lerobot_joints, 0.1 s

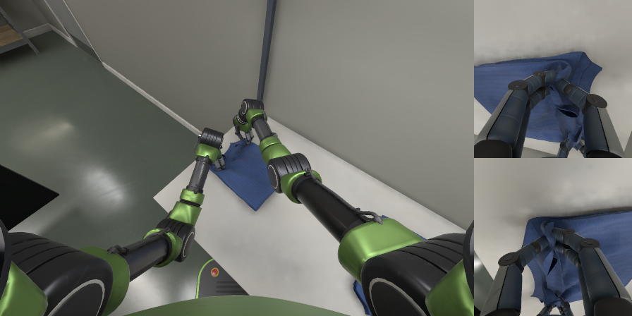R joints -15 45 41 19 -64 138, 706 -42 838, -13 -16 -98, -60 -77 21, 2, tips 0 -14 146, 12 6 147, -12 5 147. L joints -16 14 91 -15 -83 -134, 558 80 837, -17 -20 -97, 85 47 -24, 0, tips 0 11 144, 12 -2 146, -12 -1 146. Torso joints 630. Base. Head 0 57. Camera 105 0 1622, 54 0 -84, 0 -100 0
{"right_j1.pos": -14.7, "right_j2.pos": 45.0, "right_j3.pos": 41.0, "right_j4.pos": 18.6, "right_j5.pos": -64.3, "right_j6.pos": 137.9, "right_grip.pos": 2, "right_thumb_x.pos": 0.0, "right_thumb_y.pos": -13.8, "right_thumb_z.pos": 145.5, "right_index_x.pos": 11.5, "right_index_y.pos": 5.5, "right_index_z.pos": 147.1, "right_middle_x.pos": -11.5, "right_middle_y.pos": 5.0, "right_middle_z.pos": 147.0, "left_j1.pos": -16.0, "left_j2.pos": 14.4, "left_j3.pos": 90.7, "left_j4.pos": -15.1, "left_j5.pos": -83.3, "left_j6.pos": -133.6, "left_grip.pos": 0, "left_thumb_x.pos": 0.0, "left_thumb_y.pos": 10.9, "left_thumb_z.pos": 144.0, "left_index_x.pos": 11.5, "left_index_y.pos": -2.3, "left_index_z.pos": 146.1, "left_middle_x.pos": -11.5, "left_middle_y.pos": -1.0, "left_middle_z.pos": 145.8, "t1.pos": 630.3, "forward.pos": 0.0, "left.pos": 0.0, "turn_left.pos": 0.0, "pan.pos": 0.0, "tilt.pos": 57.3}

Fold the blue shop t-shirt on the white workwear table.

{"right_j1.pos": -14.3, "right_j2.pos": 44.0, "right_j3.pos": 42.8, "right_j4.pos": 19.6, "right_j5.pos": -64.5, "right_j6.pos": 137.5, "right_grip.pos": 0, "right_thumb_x.pos": 0.0, "right_thumb_y.pos": 7.2, "right_thumb_z.pos": 134.5, "right_index_x.pos": 11.5, "right_index_y.pos": -7.4, "right_index_z.pos": 139.1, "right_middle_x.pos": -11.5, "right_middle_y.pos": -8.0, "right_middle_z.pos": 139.1, "left_j1.pos": -16.6, "left_j2.pos": 14.1, "left_j3.pos": 91.2, "left_j4.pos": -16.6, "left_j5.pos": -83.0, "left_j6.pos": -133.2, "left_grip.pos": 0, "left_thumb_x.pos": 0.0, "left_thumb_y.pos": -5.1, "left_thumb_z.pos": 135.0, "left_index_x.pos": 11.5, "left_index_y.pos": 7.7, "left_index_z.pos": 139.1, "left_middle_x.pos": -11.5, "left_middle_y.pos": 9.0, "left_middle_z.pos": 138.8, "t1.pos": 630.2, "forward.pos": 0.1, "left.pos": 0.0, "turn_left.pos": 0.0, "pan.pos": 0.0, "tilt.pos": 57.3}
